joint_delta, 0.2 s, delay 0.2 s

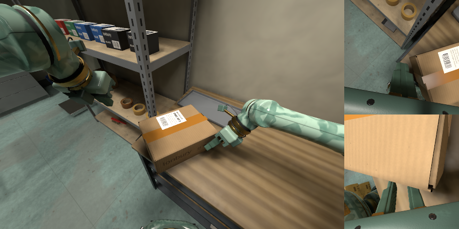R joints 74 56 -77 120 116 -76 35, 398 -133 85, -7 52 -85, 68 -60 -42, 20. L joints 108 57 -75 132 126 -120 114, 429 222 267, 43 0 -90, 0 -100 0, 0. Torso joints 320. Base. Head 3 45. Camera 154 4 498, 71 4 -71, 5 -100 0

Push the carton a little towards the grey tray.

R512461506416530478462501 L499500500500500500499500 B500500500
